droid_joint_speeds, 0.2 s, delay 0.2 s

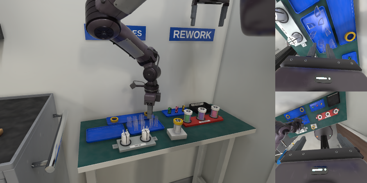R joints 153 -5 -137 100 -26 54 -160, 443 30 496, 0 0 -100, 0 -100 0, 110. L joints 51 46 -84 82 -63 -23 13, 439 250 79, -1 0 -100, 96 -28 -1, 32. Torso joints 924. Base. Camera -216 367 439, 94 -8 -34, -8 -100 2

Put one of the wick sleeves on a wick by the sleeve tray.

[0.00, 0.00, 0.00, 0.00, 0.00, 0.00, 0.00, 0.00, 0.00, 0.01, 0.00, 0.01, 0.00, 0.00, 0.00, 0.71, 0.000, 0.000, 0.000, 0.00]
